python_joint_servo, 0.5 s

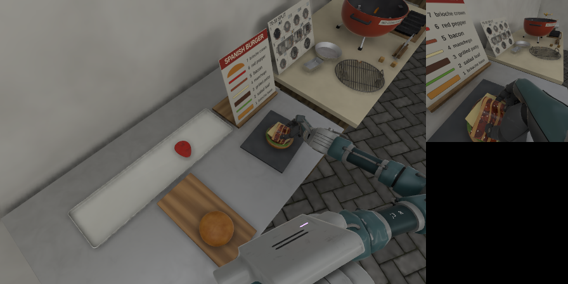R joints 87 120 -105 119 40 -38 108, 367 -548 74, 53 19 -82, 35 -94 1, 28, tips 15 17 124, 15 77 125, 6 43 74, -9 40 66, -21 39 60. Torso joints 676. Base. Camera 127 94 878, 40 -40 -83, -66 -75 4
arm.servo_j([1.517, 2.090, -1.835, 2.080, 0.692, -0.659, 1.880])
arm.gripper.move(0.028)
arm.move_thumb(0.015, 0.017, 0.124)
arm.move_index(0.015, 0.077, 0.125)
arm.move_middle(0.006, 0.043, 0.074)
arm.move_ring(-0.009, 0.040, 0.066)
arm.move_little(-0.021, 0.039, 0.060)
torso.move(0.676)
base.move(0.000, 0.000, 0.000)

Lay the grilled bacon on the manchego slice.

arm.servo_j([1.487, 2.102, -1.754, 2.087, 0.775, -0.680, 1.823])
arm.gripper.move(0.029)
arm.move_thumb(0.015, 0.016, 0.124)
arm.move_middle(0.006, 0.043, 0.073)
arm.move_ring(-0.010, 0.040, 0.066)
